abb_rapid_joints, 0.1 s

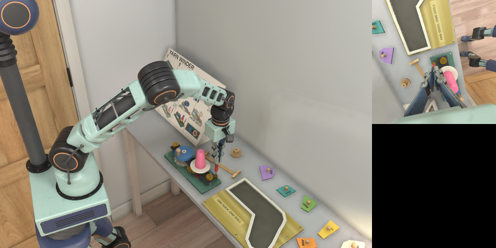R joints 28 45 41 99 -37 50 -73, 540 23 134, 0 1 -100, -97 -23 0, 3. Torso joints 383. Base. Camera 23 -921 1176, 29 72 -63, 93 -38 0
MoveAbsJ [27.5,44.8,41.4,99.2,-36.6,50.5,-73.3], vmax, fine, tool0;
g_MoveTo 2.9;
Set_torso [382.7];
Set_base [0.0,0.0,0.0];

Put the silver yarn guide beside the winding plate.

MoveAbsJ [27.6,44.9,41.3,99.3,-36.7,50.2,-73.3], vmax, fine, tool0;
g_MoveTo 0.0;
Set_base [0.1,0.0,0.0];
